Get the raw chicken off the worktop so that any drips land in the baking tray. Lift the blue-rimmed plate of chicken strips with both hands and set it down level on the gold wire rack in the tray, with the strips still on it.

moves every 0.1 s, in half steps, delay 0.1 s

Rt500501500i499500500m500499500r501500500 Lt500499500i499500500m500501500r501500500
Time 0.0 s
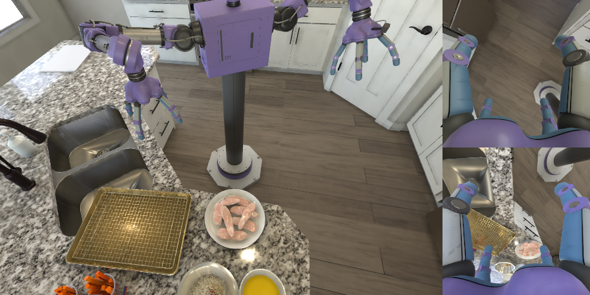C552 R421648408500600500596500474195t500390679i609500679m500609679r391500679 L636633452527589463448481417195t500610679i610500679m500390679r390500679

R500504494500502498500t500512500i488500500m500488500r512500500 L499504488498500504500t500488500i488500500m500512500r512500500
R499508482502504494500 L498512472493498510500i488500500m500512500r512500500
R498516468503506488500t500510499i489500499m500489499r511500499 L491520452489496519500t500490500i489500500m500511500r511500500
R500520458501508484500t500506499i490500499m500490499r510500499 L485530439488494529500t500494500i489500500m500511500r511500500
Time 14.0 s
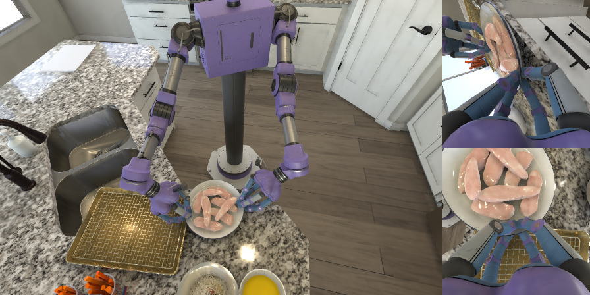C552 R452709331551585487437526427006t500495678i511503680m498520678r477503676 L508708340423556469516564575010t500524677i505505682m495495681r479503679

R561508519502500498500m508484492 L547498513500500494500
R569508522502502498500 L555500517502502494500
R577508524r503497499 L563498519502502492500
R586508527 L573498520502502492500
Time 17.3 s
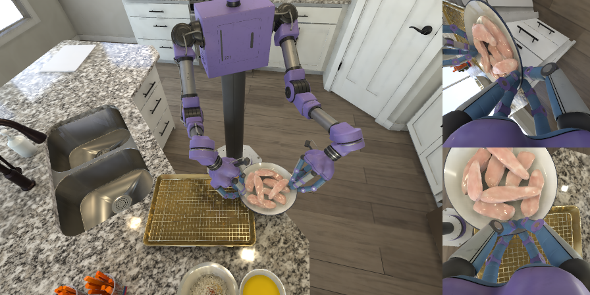C552 R500704350550585484433527431005t500495678i511503680m498519678r476503677 L555703354436572474535557574010t500525678i505505682m495495681r478504679

R416496475 L412498475500500502500t500492496r516494492
R414498473 L408498475500500504500
R416500473 L409500477500498504500
R416500473 L410500475500498504500
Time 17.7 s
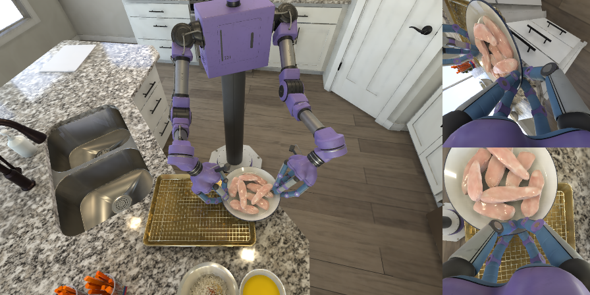C552 R484704345551585484433527431005t500495678i511503680m498519678r476503677 L539704349434571475534558574010t500525678i505505682m495495681r478503679

R416500475 L410500475
R418502474 L413502477498500504500
R423502476 L417504479
R435502480 L427504482500498502500
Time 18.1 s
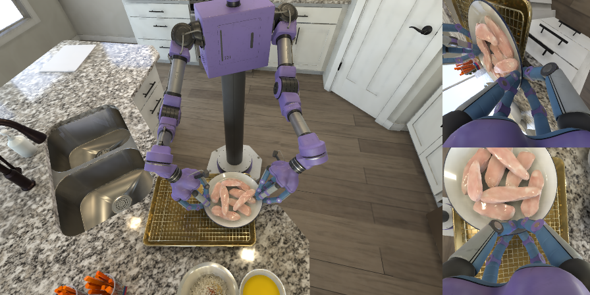C552 R466705339551585485433527431005t500495678i511503680m498519678r476503677 L521704344432569474532559574010t500525678i505505682m495495681r478503679

R445502481 L437502483500498502500
R457502484 L449502487
R467502488 L459502490500500502500
R477502491r502495499 L472502494
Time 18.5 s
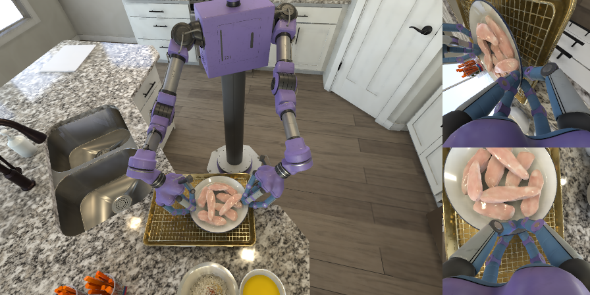C552 R454706336551585485433527431005t500495678i511503680m498519678r476503677 L509705340432568474531559574010t500525678i505505682m495495681r478503679

R490504495 L482504497
R498508496 L490510499
R502514498 L494514498
R504516500 L496514500
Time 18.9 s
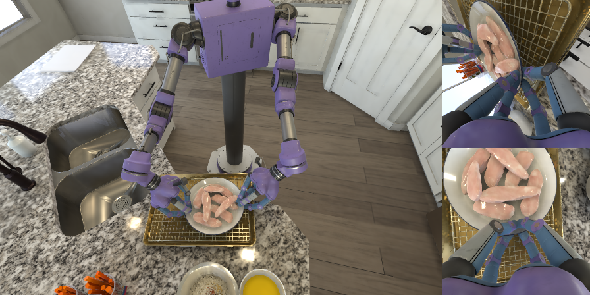C552 R451708335551585484433527431005t500495678i511503680m498519678r476502677 L506707340431568474531559574010t500525678i505505682m495495681r479503679

R506512500 L498510500
R506504500
L498500500
Rr502496499
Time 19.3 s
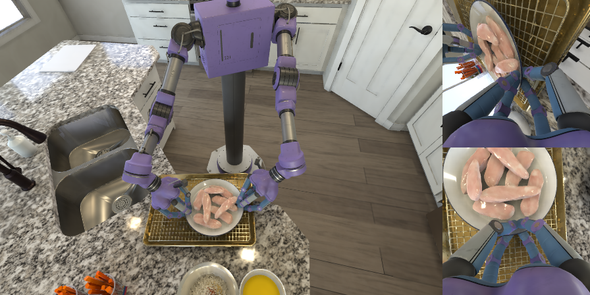C552 R451710335550585484433527431005t500495678i511503680m498519678r476502677 L506709339431568474531560574010t500525678i505505682m495495681r479503679

hold
R506500498t500507496i486498492m504488494r502497499 Lt500494497i485496492m504514493r512496494
R504498498502502500500t500502499i495499498m502496498r501499500 L498498500502496502500t500498499i495499498m501505498r504499498
R502494498504506498500t500499500i501500500m500501500r499500500 L500494500504494502500t500501500i502500498m500498498r499500500
R500492496504508498500t500497500i503500500m500503500r497500500 L504492502506494502500t500503500i504500498m500495499r497500500
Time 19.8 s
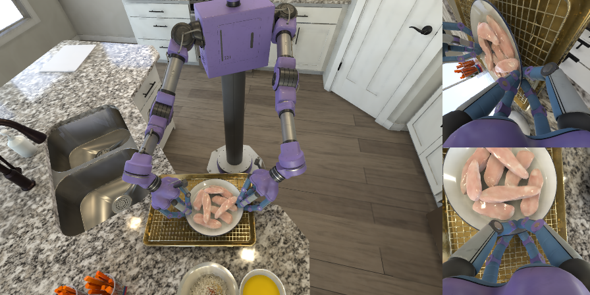C552 R451710335551585485432528432008t500494679i512504681m497521678r475503677 L506709339431568474529559576013t500527678i507506682m496494681r478504679

R496492496504508498500t500495500i505499500m501505500r495499500 L508490502506494502500t500504500i510499501m500494498r495499500
R492490498504506500500t500480500i517498498m503516499r483497500 L514492499506494502500t500509499i514497497m502480499r490497499
R486490499504506500500t500481501i515497499m504517500r482496500 L516490499504496502500t500508499i520496499m503478501r492496500
R484488497t500485500m502510500r482495500 L518486501504498502500t500508499i515496498m503483500r498497500
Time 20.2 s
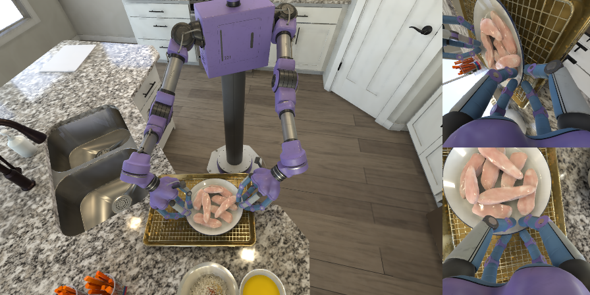C552 R449708334551585484429531437037t500477679i524502679m499534678r461501678 L508706339431568473525556579038t500536678i519503679m497479679r469502678

R482484497m501499501r496498501 L518484501t500500501m503492500
R484474497i501499500m500492501r506500501 L518474501500500500500t500494501
R484466497498502502500r511501501 L516464501t500503501i513499500m501487500r490500500
R484468495495508510500m500495500r512501500 L518450505t500508500i517500500m500484500r485500500
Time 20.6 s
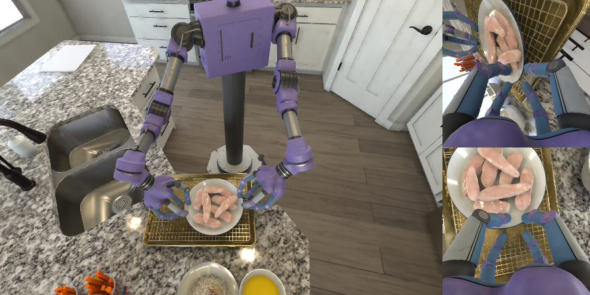C552 R445701333549585483427529438040t500471679i529500679m500531679r461500679 L513700340431568474524556579053t500538679i534500679m500466679r466500679

R483474491489516519500r511500500 L523436509i514500500m500486500
R481478487485520523500r508500500 L531432516
R477480483485520525500 L539436520
R475486481485520525500 L547444521
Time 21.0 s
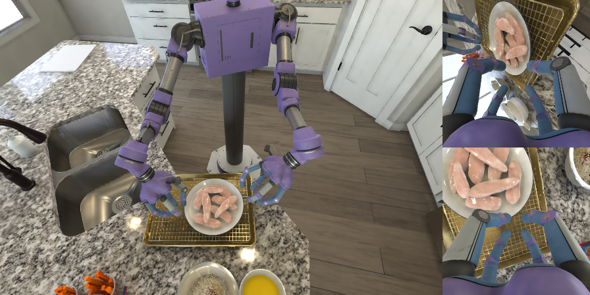C552 R440697330531590468416510447038t500471679i529500679m500529679r470500679 L520685343431568473524556579069t500544679i544500679m500456679r456500679

R473492479485520525500 L553454525
R471496478485520525500 L558466527
R469500478485520525500 L557478525
R469506478485520525500 L551488523
